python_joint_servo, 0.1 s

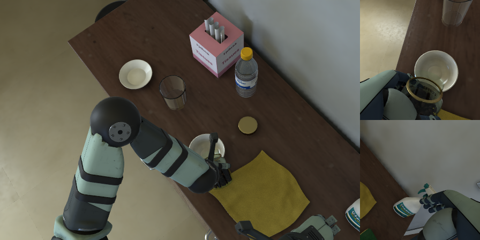R joints 156 12 63 111 61 -20 7, 448 -34 326, 0 0 -100, 100 0 0, 81, tips 13 -10 103, 18 89 104, 3 90 105, -11 90 102. L joints 136 22 29 127 51 -3 143, 439 245 89, 63 -13 -76, 57 -59 57, 54, tips 13 -7 104, 18 -73 105, 4 -74 105, -10 -76 102. Torso joints 697. Camera 274 -55 1196, 14 39 -91, 80 -59 -13
right.servo_j([2.730, 0.210, 1.091, 1.939, 1.058, -0.342, 0.124])
right.gripper.move(0.081)
right.move_thumb(0.013, -0.010, 0.103)
right.move_index(0.018, 0.089, 0.104)
right.move_middle(0.003, 0.090, 0.105)
right.move_ring(-0.011, 0.090, 0.102)
left.servo_j([2.367, 0.387, 0.512, 2.222, 0.890, -0.056, 2.492])
left.gripper.move(0.054)
left.move_thumb(0.013, -0.007, 0.104)
left.move_index(0.018, -0.073, 0.105)
left.move_middle(0.004, -0.074, 0.105)
left.move_ring(-0.010, -0.076, 0.102)
torso.move(0.697)

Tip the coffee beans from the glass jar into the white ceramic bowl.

left.servo_j([2.381, 0.449, 0.505, 2.200, 0.860, -0.101, 2.454])
left.gripper.move(0.039)
left.move_thumb(0.017, -0.054, 0.087)
left.move_index(0.017, -0.043, 0.099)
left.move_middle(0.004, -0.056, 0.102)
left.move_ring(-0.010, -0.069, 0.102)
